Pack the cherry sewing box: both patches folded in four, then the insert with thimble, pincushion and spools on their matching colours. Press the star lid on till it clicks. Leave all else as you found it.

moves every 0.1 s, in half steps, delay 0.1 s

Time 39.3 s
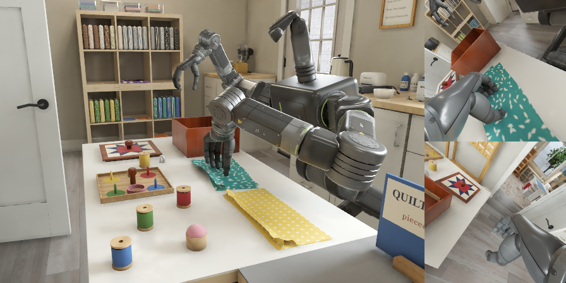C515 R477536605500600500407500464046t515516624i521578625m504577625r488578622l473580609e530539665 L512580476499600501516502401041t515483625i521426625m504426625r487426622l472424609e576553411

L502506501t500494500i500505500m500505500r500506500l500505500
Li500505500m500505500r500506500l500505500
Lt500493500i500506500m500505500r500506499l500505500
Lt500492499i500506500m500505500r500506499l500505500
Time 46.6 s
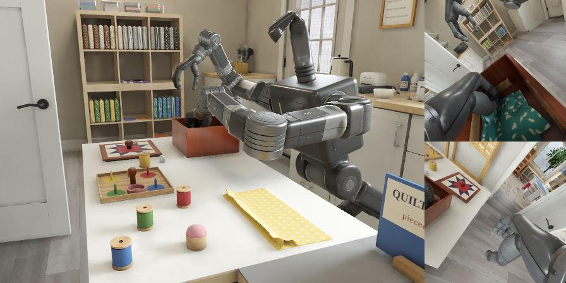C515 R477536605500600500407500464046t515516624i521578625m504577625r488578622l473580609e530539665 L493575548491597524535526410000t514462625i522451625m507451626r487453622l472451609e536548443

L503490495t502502499i499489501m498488500r500485500l499482501
L503488495500498500500t501510500i499485501m500488500r500484500l501486500
L504468493494498498500t501514502i499484500m500486501l501490499
L507444490489500498500t500510501i500492499m500493500r500495500l501495499e494448508
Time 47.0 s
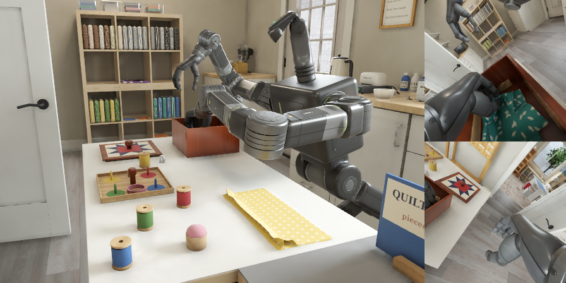C515 R477536605500600500407500464046t515516624i521578625m504577625r488578622l473580609e530539665 L494574547491597524536526410006t515463623i521442626m504441625r487439622l471437610e536548443

L508428491486500496500t500503500i500498499
L508424488484500494500i500501500
L507420490484500494500
L507426490486500493500
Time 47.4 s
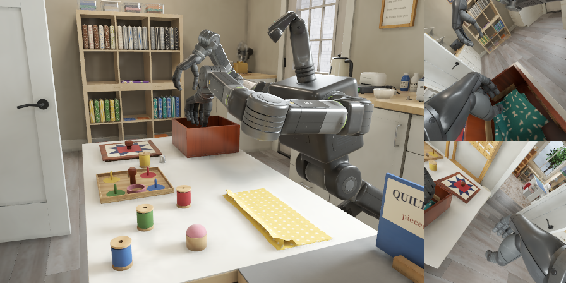C515 R477536605500600500407500464046t515516624i521578625m504577625r488578622l473580609e530539665 L495558544494599514536515408023t515472624i521434625m504434625r487434622l472432609e535533446

L504452493491500496500
L503482495
hold
hold
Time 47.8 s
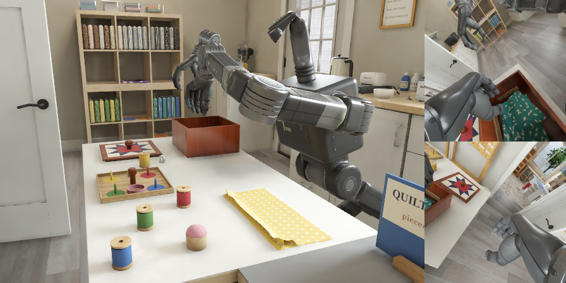C515 R477537605500600500407500464046t515516624i521578625m504577625r488578622l473580609e530539665 L495551543496600508537509407023t515472624i521434625m504434625r487434622l472432609e534528448

hold
hold
Rt516506501i501511500m500504501r500501500
Rt541528493i502533495m499520502r499512501l499504499 L503498499
Rt552549477i505553481m500544498r498534497l495515496
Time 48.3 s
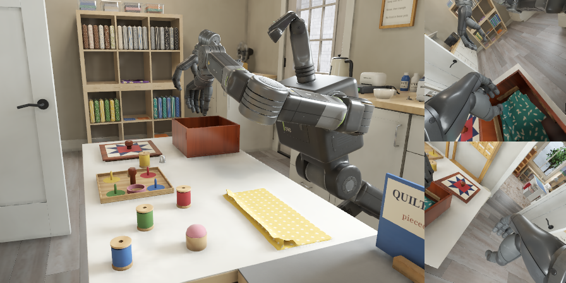C515 R477536605500600500407500464047t519517625i521580625m504578626r488578622l473580609e530539665 L495551543496600508537509407023t515472624i521434625m504434625r487434622l472432609e534528448

Rt535564461i505547477m500559485r496552487l491526491
Rt503561456i503527482m501547480r496550477l490534481
Rt486540470l493526482
Rt491515488i501506494m500510491r499508493l498510492
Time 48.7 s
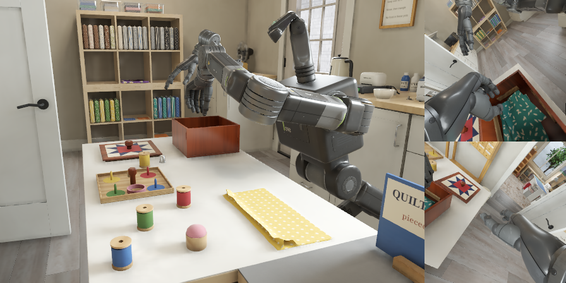C515 R477536605500600500407500464033t569592581i526637603m504644612r483637606l462613595e530539665 L495551543496600508537509407023t515472624i521434625m504434625r487434622l472432609e534528448

Rt496501501i501500500m500498501r500498502l499502498
Rt496493510i502493507m500451519r501475516l500492506
Rt487486516i502478517m500403499r505422511l506455515
Rt478482515i502474517m501406457r507402471l515423492
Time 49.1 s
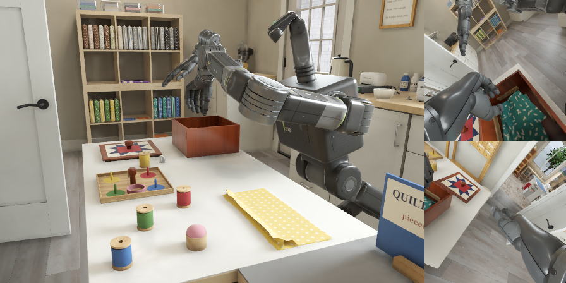C515 R477536605500600500407500464023t560598580i527638603m505634617r483633608l461617592e530539665 L495551543496600508537509407023t515472624i521434625m504434625r487434622l472432609e534528448

Rt478488508m502446442r505432443l516433459
Rt485493502i500489505m501487463r502476450l515469455
Rl505496473
Rt498497501m500500494r500500495l500500493
